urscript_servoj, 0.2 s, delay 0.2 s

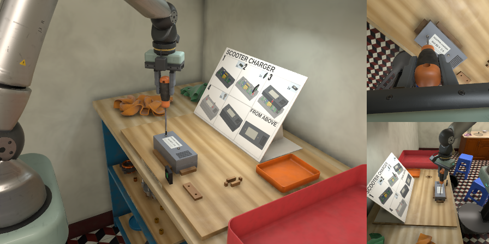R joints -21 24 5 99 -2 57 158, 504 214 1030, 0 1 -100, 74 -67 0, 32. Torso joints 535. Camera 119 -633 1391, 42 79 -45, 88 -47 1
servoj([-0.3684, 0.4166, 0.0791, 1.7300, -0.0323, 0.9933, 2.7641])
rq_move(182)
set_torso([0.535])

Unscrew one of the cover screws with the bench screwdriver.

servoj([-0.3199, 0.4303, 0.1475, 1.7345, -0.0786, 0.9812, 2.4184])
rq_move(204)
